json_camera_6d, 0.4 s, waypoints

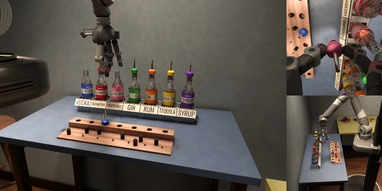R -161 -123 871, 0 93 36, 23 -35 91, 26, tips 0 -25 175, 30 99 175, 0 24 178, -30 99 175. Camera 406, 1 -95 -31
{"arm": {"position": [-0.161, -0.123, 0.871], "rotation": [-0.973, -0.082, 0.215, 0.230, -0.350, 0.908], "gripper": 0.026, "thumb": [0.000, -0.025, 0.175], "index": [0.030, 0.099, 0.175], "middle": [0.000, 0.024, 0.178], "ring": [-0.030, 0.099, 0.175]}}

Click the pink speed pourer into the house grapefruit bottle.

{"arm": {"position": [-0.129, -0.165, 0.943], "rotation": [-0.973, -0.080, 0.216, 0.231, -0.355, 0.906], "gripper": 0.011, "thumb": [0.000, -0.015, 0.172], "index": [0.030, 0.099, 0.175], "middle": [0.000, 0.005, 0.172], "ring": [-0.030, 0.099, 0.175]}}
